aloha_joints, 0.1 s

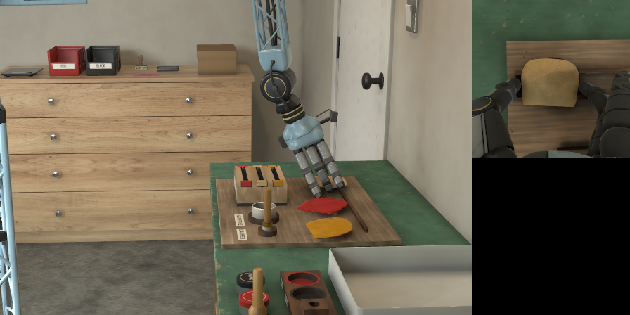R joints 23 78 5 94 16 -20 75, 745 -247 35, 41 -19 -89, -41 -91 0, 106, tips 0 -68 176, 30 114 166, 0 62 178, -30 114 166. Torso joints 830. Camera -202 -1860 569, 38 89 -25, 92 -40 0
[0.395, 1.363, 0.081, 1.641, 0.287, -0.344, 1.307, 0.70, 0.000, -0.068, 0.176, 0.030, 0.114, 0.166, 0.000, 0.062, 0.178, -0.030, 0.114, 0.166, 0.830]

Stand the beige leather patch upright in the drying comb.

[0.393, 1.366, 0.079, 1.638, 0.288, -0.341, 1.307, 0.60, 0.000, -0.064, 0.176, 0.030, 0.116, 0.163, 0.000, 0.056, 0.178, -0.030, 0.116, 0.163, 0.830]
